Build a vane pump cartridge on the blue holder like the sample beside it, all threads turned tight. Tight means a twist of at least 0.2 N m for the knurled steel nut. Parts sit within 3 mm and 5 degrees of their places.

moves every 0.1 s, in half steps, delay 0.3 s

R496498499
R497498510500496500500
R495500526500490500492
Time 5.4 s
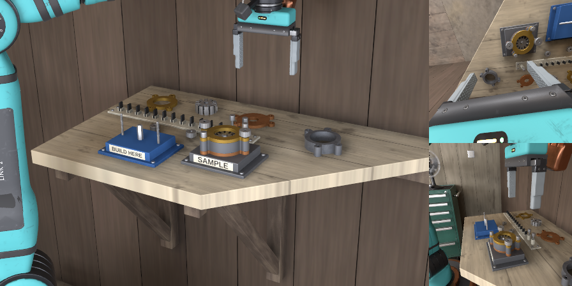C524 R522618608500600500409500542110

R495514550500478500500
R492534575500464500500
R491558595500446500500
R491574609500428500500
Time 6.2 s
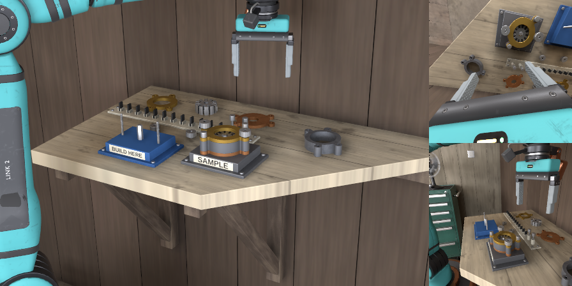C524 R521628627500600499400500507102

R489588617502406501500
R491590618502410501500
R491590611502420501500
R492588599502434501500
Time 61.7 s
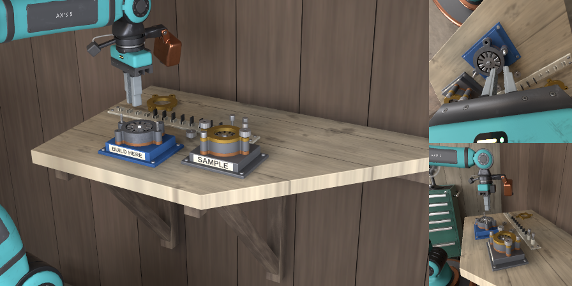C524 R449647640500600500440501580015

R523560622502462501500
R520558603502470501500
R512556570502480501500
R508550539502488501500
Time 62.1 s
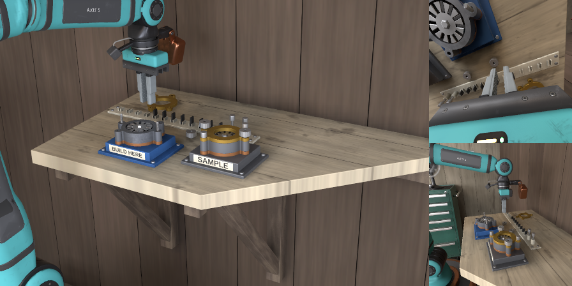C524 R454656664500600499421501561015

R502534515
R501518504
hold
hold
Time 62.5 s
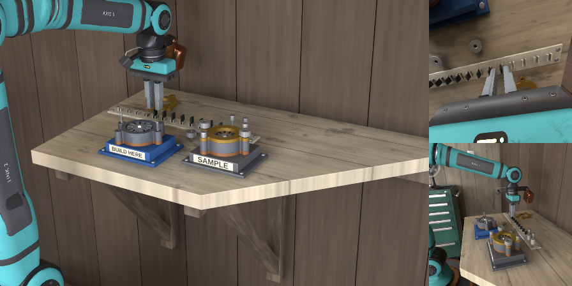C524 R456666676500600500414500551015

hold
R499498498500500500485
hold
hold
hold
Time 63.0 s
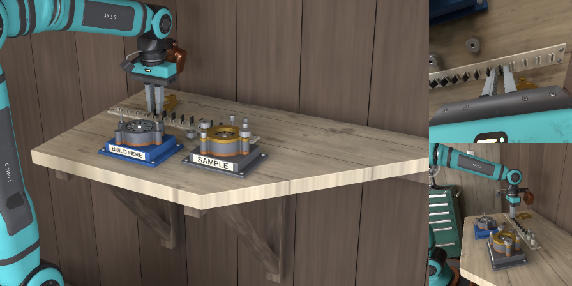C524 R457667676500600500414500551015

hold
R498482499
R499462498
R496438484
R495424465
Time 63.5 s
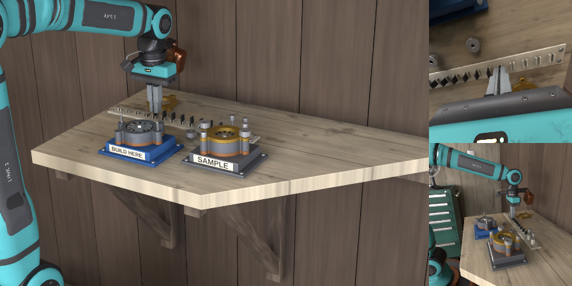C524 R457667676500600500414500551003

R488426428
R484438392
R478454366500498500500
R477462355
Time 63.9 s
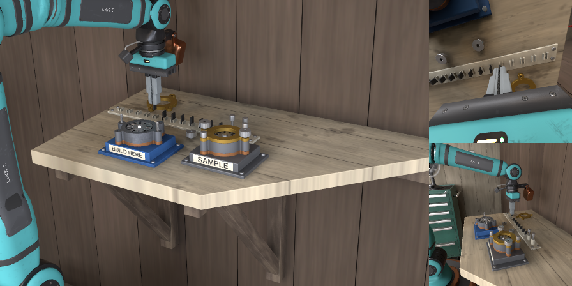C524 R456659674500600500414500551003

R477470355
R476476357498498499500
R477488370
R481500385498498499500
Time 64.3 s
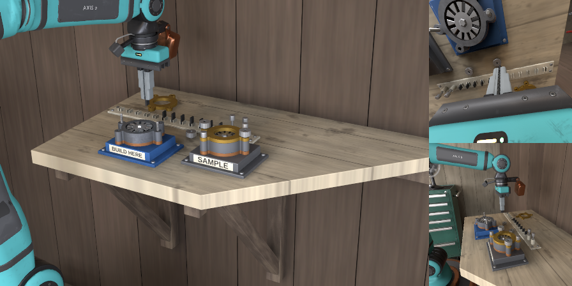C524 R453650655500600501414499550003

R486516415
R491528442
R494526467
hold
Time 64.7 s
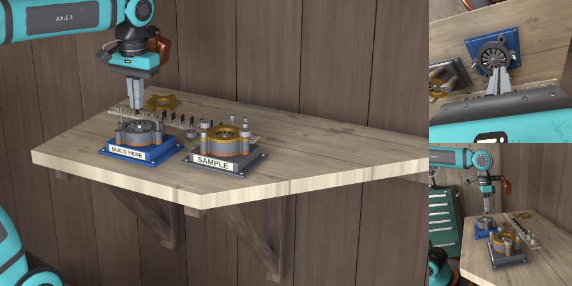C524 R449648632500600501413499549003

hold
hold
hold
R502502501
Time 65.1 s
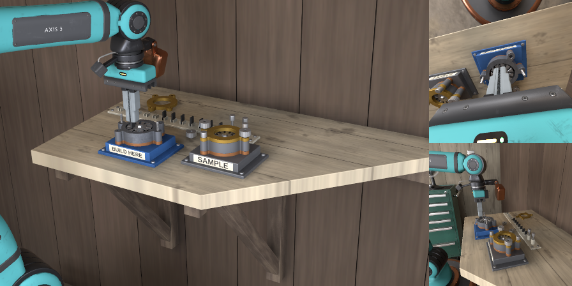C524 R448652625500600500413500549003

R502508501
R502510501
R501508498
R499506498
R499506498
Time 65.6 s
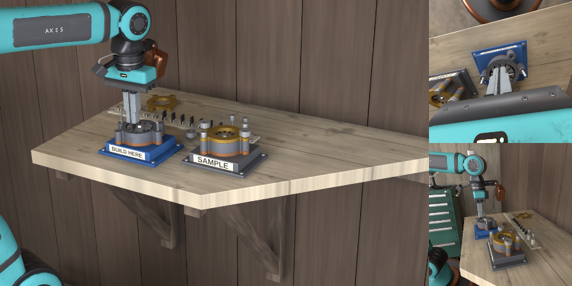C524 R448653625500600500413500549003

R499508498
R499510498
R501512498
R500512500
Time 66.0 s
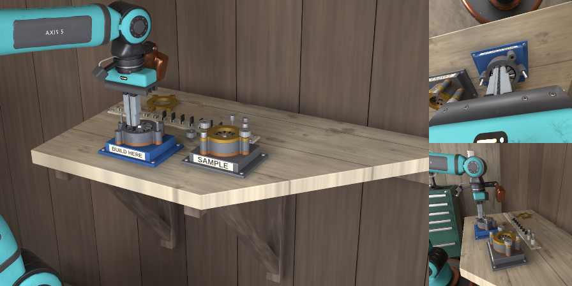C524 R448654625500600500413500549003

R500512500
hold
hold
hold
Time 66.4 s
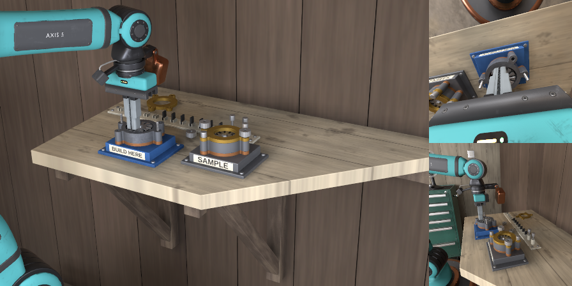C524 R448656625500600500413500549003

R501500498500500500512
hold
hold
R501490504
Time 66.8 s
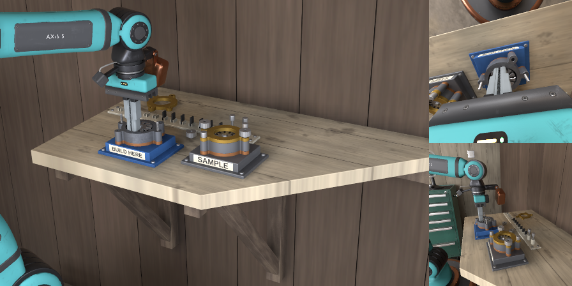C524 R448657625500600500413500549007

R503476513
R509468536
R519470561
R527482590
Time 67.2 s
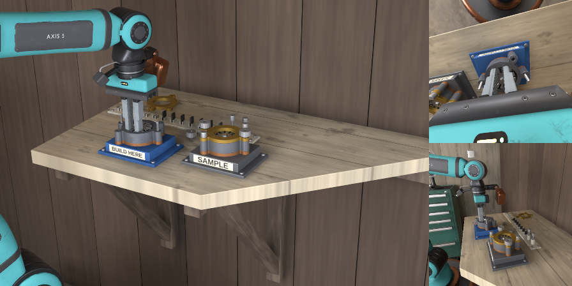C524 R448657625500600500413500549015

R533494615
R536508628502502501500
R537516632
R535524630
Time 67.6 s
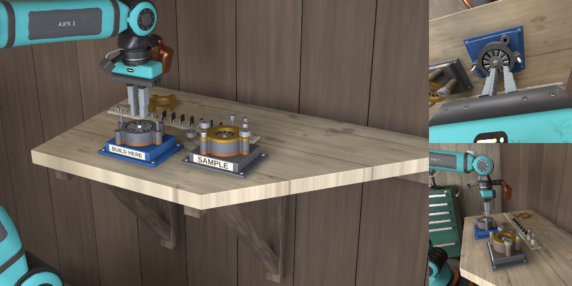C524 R452653636500600500413500549015

R533530623500502500500
R528540605
R523548583
R515550554
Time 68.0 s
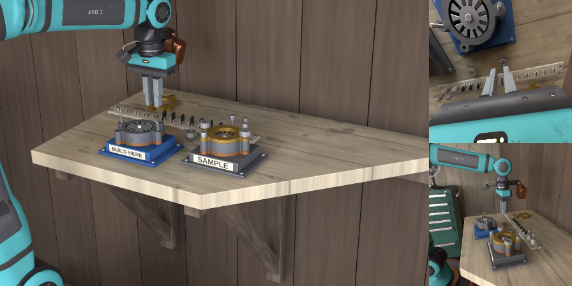C524 R458655658500600500413500550015

R509546527
R502534509502500499500
hold
R498506499
